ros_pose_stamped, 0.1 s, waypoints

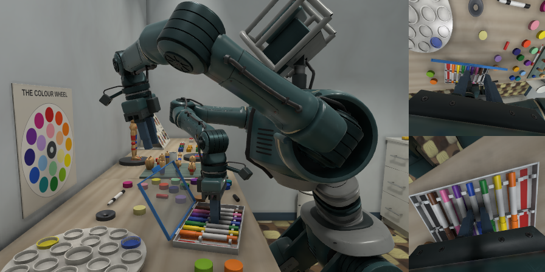R 251 54 21, -4 1 -100, 22 97 0, 16. L 424 23 222, -22 -13 -97, -21 -96 18, 33. Base. Camera 289 728 331, -1 -99 -13, -100 1 1
right_pose: {position: {x: 0.2505, y: 0.0543, z: 0.0206}, orientation: {x: -0.113, y: -0.993, z: 0.000, w: 0.019}}
right_gripper: {position: 0.0160}
left_pose: {position: {x: 0.4238, y: 0.0227, z: 0.2222}, orientation: {x: 0.985, y: -0.114, z: -0.101, w: 0.079}}
left_gripper: {position: 0.0331}
base: {forward: 0.0000, left: 0.0000, turn_left: 0.000}

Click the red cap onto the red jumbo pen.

right_pose: {position: {x: 0.2506, y: 0.0538, z: 0.0256}, orientation: {x: -0.113, y: -0.993, z: 0.000, w: 0.018}}
left_pose: {position: {x: 0.4237, y: 0.0227, z: 0.2220}, orientation: {x: 0.985, y: -0.114, z: -0.101, w: 0.079}}
base: {forward: -0.0001, left: -0.0003, turn_left: 0.000}
